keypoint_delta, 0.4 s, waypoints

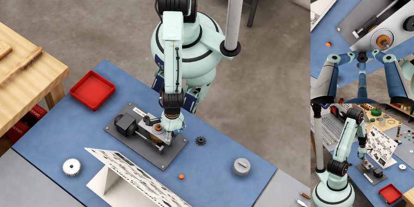R 58 1597 898, 0 100 -1, 26 1 97, 21, tips 0 -19 145, 17 9 145, -15 9 145. Base. Camera 1711, 0 84 55, 100 0 0

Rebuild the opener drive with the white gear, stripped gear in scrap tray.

R461475505492500518503499481t500513493i484490491m515490491 B500500500
